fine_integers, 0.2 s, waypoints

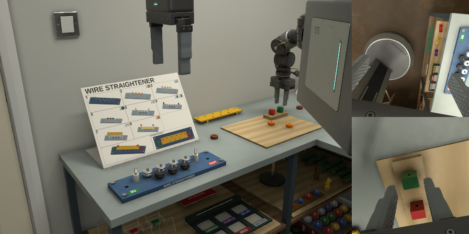R 14 -829 77, 0 0 -100, -62 78 0, 38. L 457 107 443, 0 -1 -100, 50 -87 0, 110. Base. Camera 396 734 554, 8 -94 -33, -100 -7 -3
1428,-82897,7686,10342,-29638,29,3773,45676,10700,44268,30311,8060,-14,11000,0,0,0

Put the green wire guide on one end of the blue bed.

1434,-82920,5354,10339,-29639,39,3773,45677,10679,44260,30314,8061,-13,11000,1,-3,2
